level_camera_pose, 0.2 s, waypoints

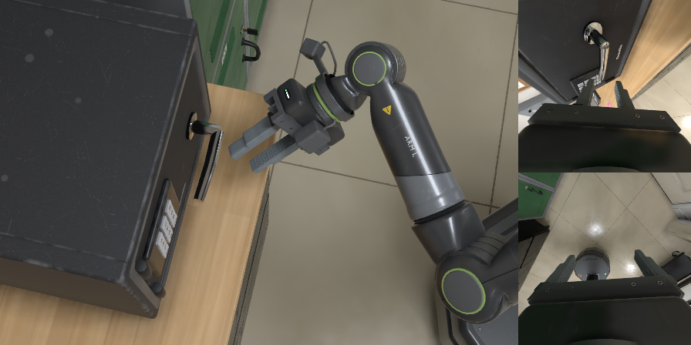R 559 1005 966, 0 100 0, 85 0 53, 110. L -20 1023 358, -78 50 -38, 58 80 -13, 38. Camera 2104, -1 95 31, 100 1 0
R640751492500600500585500553110 L495756340422550462558580487038

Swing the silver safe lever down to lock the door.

R639751491 L486760337422550463558580487038
